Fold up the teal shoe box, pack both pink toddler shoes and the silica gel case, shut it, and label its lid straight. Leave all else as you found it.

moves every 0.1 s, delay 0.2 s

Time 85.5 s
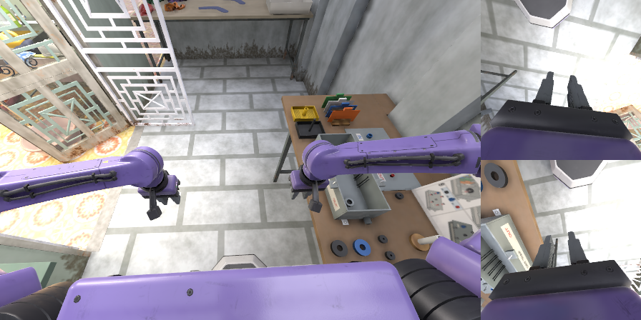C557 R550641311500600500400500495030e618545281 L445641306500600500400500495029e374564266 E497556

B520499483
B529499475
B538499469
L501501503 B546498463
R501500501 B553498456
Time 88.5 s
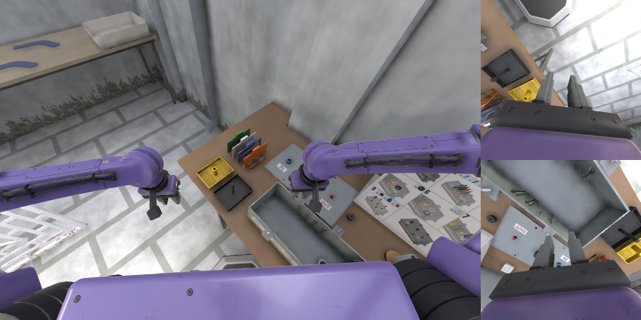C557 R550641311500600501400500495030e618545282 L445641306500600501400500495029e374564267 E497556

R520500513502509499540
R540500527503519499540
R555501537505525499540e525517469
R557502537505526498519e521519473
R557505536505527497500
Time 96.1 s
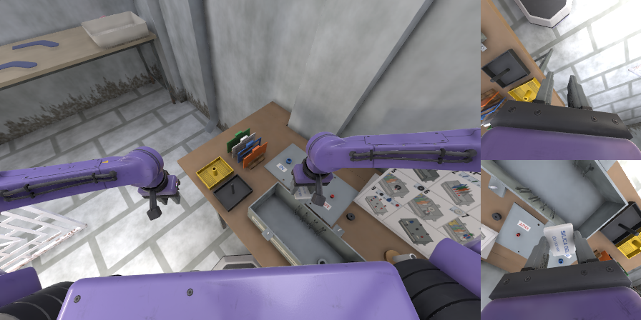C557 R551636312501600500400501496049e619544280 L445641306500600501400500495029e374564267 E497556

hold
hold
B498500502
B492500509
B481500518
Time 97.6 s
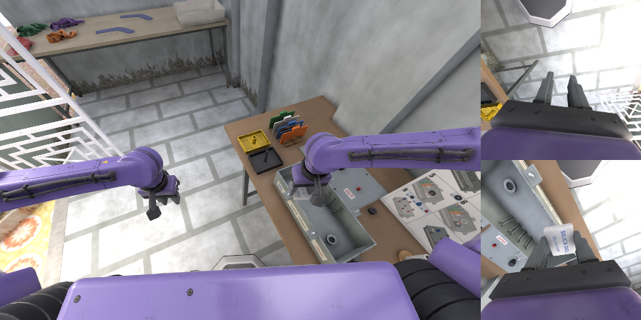C557 R550636312501600500400501496049e620544281 L445641306501600501400501495029e375564273 E497556

R501501501 B441498560
B447499554
B456499546
L501500502 B465500537
R501501502 B475500526
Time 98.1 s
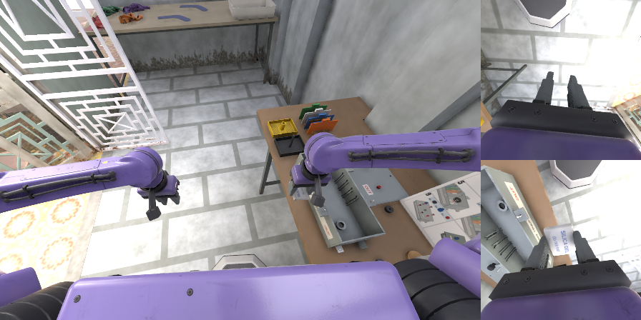C557 R550636313500600500400500495049e620544282 L445641307501600501400501495029e374564272 E497556

B486500515
R502501502500501500500 L502501503 B494501506
B495501499
B489501495
B480501492
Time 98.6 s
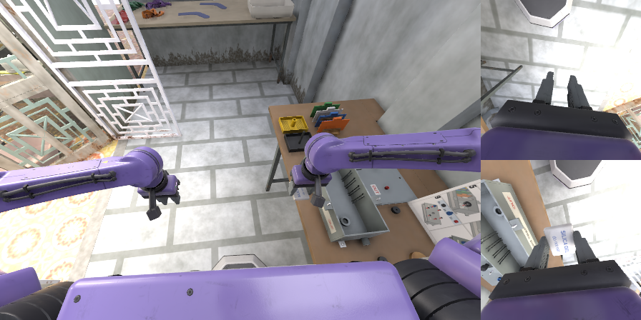C557 R550636312500600500400500495049e619544281 L445641306500600501400500495029e374564267 E497556

B472501490
B465501487
B459501484
B454501481
B448501479
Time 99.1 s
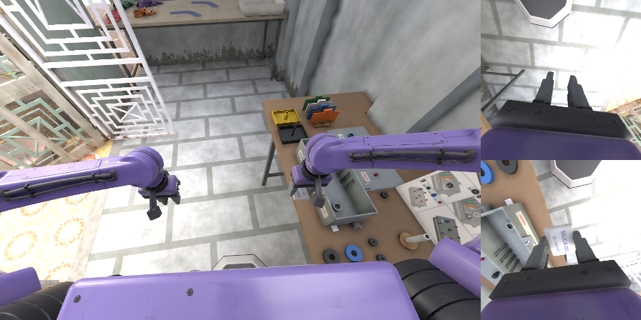C557 R550636312500600500400500496049e618544283 L445641306500600501400500495029e373564269 E497556

B443502476
B438502474
R501499497 B434502473
B431502472
L500500500 B429502470
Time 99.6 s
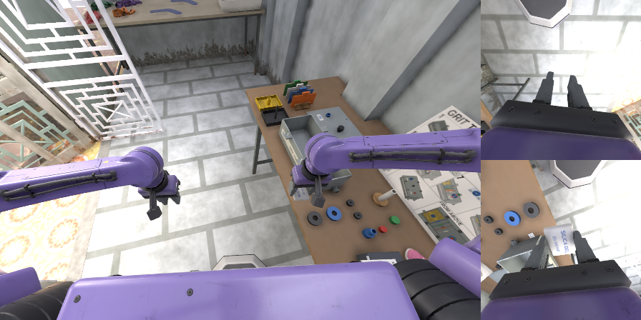C557 R550636312500600500400500496049e618544284 L445641306500600500400500495029e373564269 E497556

B427502469
B425502469
B425503468
B426502468
B427502470
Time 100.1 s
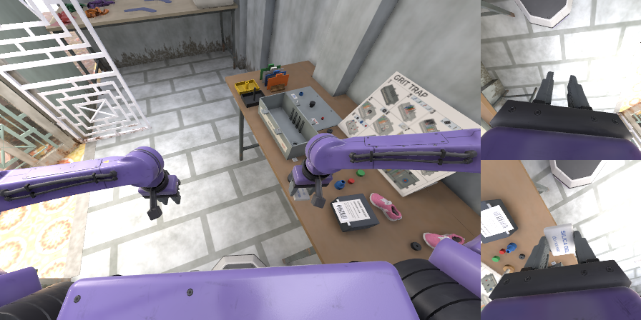C557 R551636312500600500400500496049e618545285 L445641306500600501400500495029e373564270 E497556

B429502470
B431502470
B435502472
B439502474
B443502476
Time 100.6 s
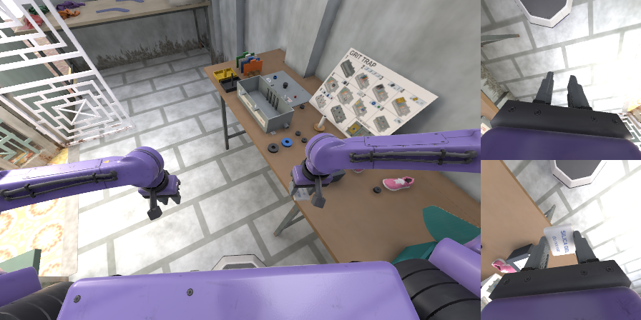C557 R551636312500600500400500496049e618545284 L445641306500600501400500495029e373564270 E497556

B448501479
L499500501 B454501482
R499500502 B460501483
B467501486
B474501490
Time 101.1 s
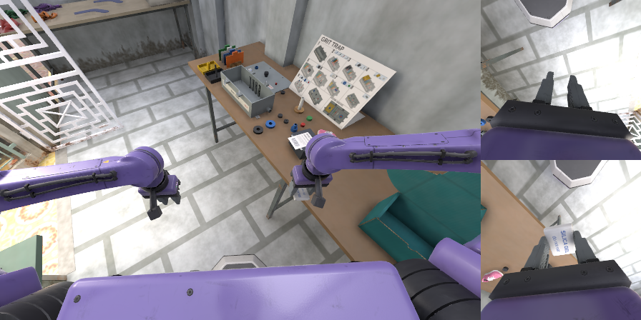C557 R551636312500600500400500496049e619545283 L445641307500600501400500495029e373564269 E497556

B481501493
L499501502 B488501496
B495501498
B500501495
B503500487
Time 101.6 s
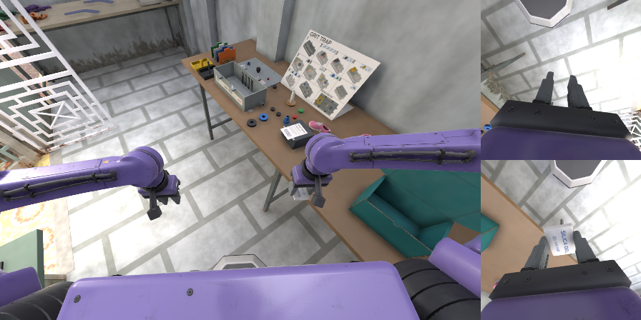C557 R550636312500600500400500496049e619545281 L445641307500600501400500495029e374564268 E497556

B506500477
B508500469
B509500462
R501500500 B511500454
L501500500 B514500448
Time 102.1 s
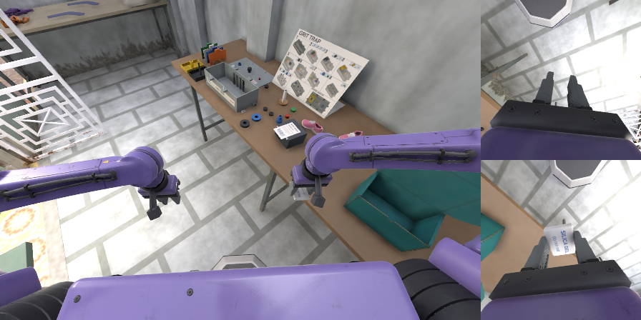C557 R551636312500600500400500496049e618544281 L445641306500600501400500495029e373564265 E497556

B516500442
B517499435
R501500500 L501500501 B518499428
B519499423
B521499419
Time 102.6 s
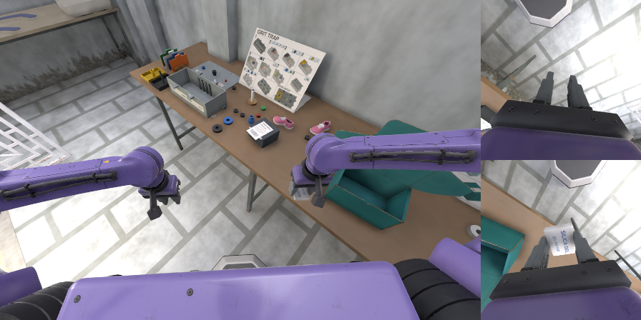C557 R551636312500600500400500496049e618545281 L445641306500600501400500495029e373564263 E497556

B522498415
B523498412
B523498410
B524498410
R501500499 B524498409
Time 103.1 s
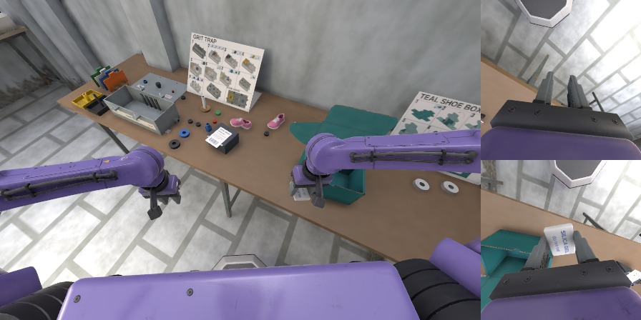C557 R551636312500600500400500496049e618545281 L446641306500600501400500495029e373564262 E497556

B523498410
B523498411
B523498413
B522498416
B521498420
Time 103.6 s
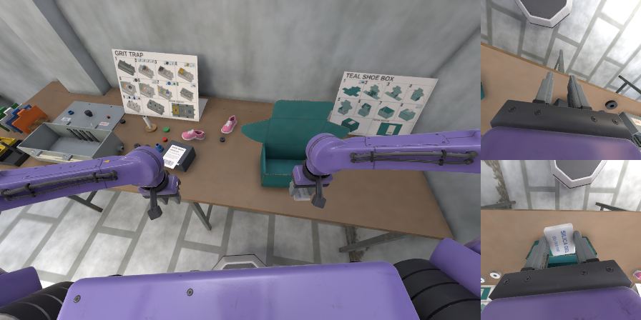C557 R551636312500600500400500496049e618545282 L445641307500600501400500495029e373564262 E497556

B520498426
B518498431
B517498437
B515498444
B513499452
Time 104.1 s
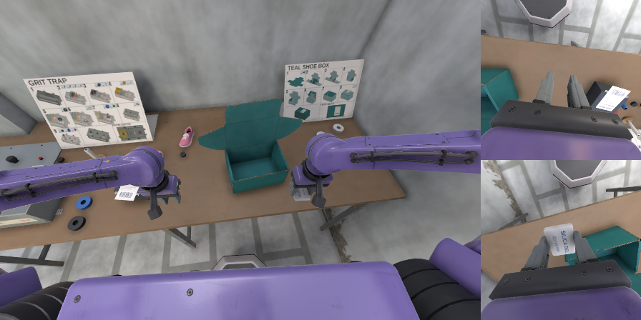C557 R551636312500600500400500496049e618545281 L445641306500600500400500495029e373564263 E497556

R499500500 B511499460
B510499467
L499500499 B508499474
R499499500 B505499482
L499500499 B502499490
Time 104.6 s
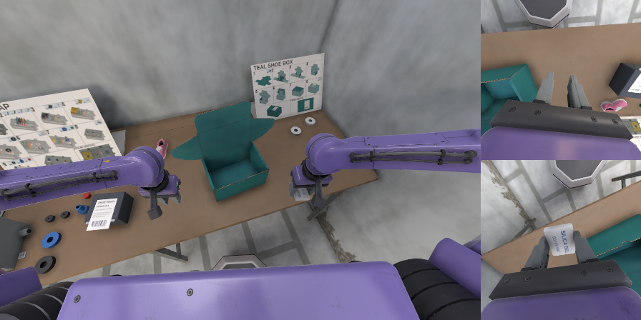C557 R551636312500600500400500496049e619545280 L445641306500600501400500495029e374564266 E497556

hold
hold
hold
hold
hold
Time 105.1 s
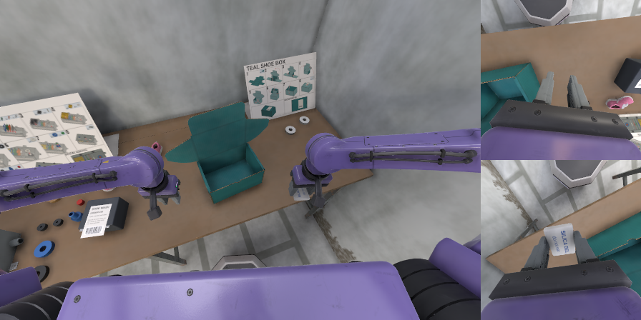C557 R551636312500600500400500496049e619544280 L445641306500600501400500495029e374564268 E497556

R481503512502496500500 L480504509500508500540 B500500500
R462506523503493501500 L459508518500516500540
R446508530504490501500e450492548 L444512525500522500540
R442508532505490502500e453500542 L441514526500523500522
R443508531505489502500e453505537 L443513526500523500500
